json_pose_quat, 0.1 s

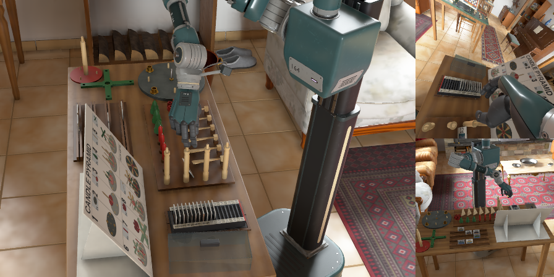R 442 -52 219, -12 5 -99, 75 66 -5, 37, tips 15 21 124, 24 73 126, 6 73 125, -10 40 66, -21 39 60. Base. Camera 1134 878 1155, -48 -61 -63, -81 59 5
{"arm": {"position": [0.442, -0.052, 0.219], "rotation": [0.067, -0.411, -0.909, 0.000], "gripper": 0.037, "thumb": [0.015, 0.021, 0.124], "index": [0.024, 0.073, 0.126], "middle": [0.006, 0.073, 0.125], "ring": [-0.010, 0.040, 0.066], "little": [-0.021, 0.039, 0.060]}, "base": [0.000, 0.000, 0.000]}

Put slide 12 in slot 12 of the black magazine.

{"arm": {"position": [0.440, -0.075, 0.216], "rotation": [0.080, -0.559, -0.825, -0.010], "middle": [0.006, 0.072, 0.125], "ring": [-0.010, 0.040, 0.065]}}
